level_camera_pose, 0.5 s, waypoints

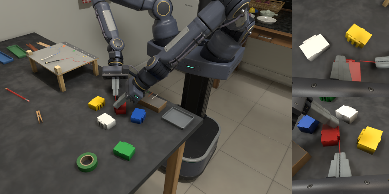R -116 578 800, 5 62 -78, -100 1 -6, 0. L -99 562 706, -68 73 -5, -7 0 100, 0. Camera 603, 1 59 80, 100 -2 0
R471644450505562422400501494000 L475641426432573495493500600000

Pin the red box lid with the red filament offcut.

R471645449505562421400501495000 L475641427432573495493500600000
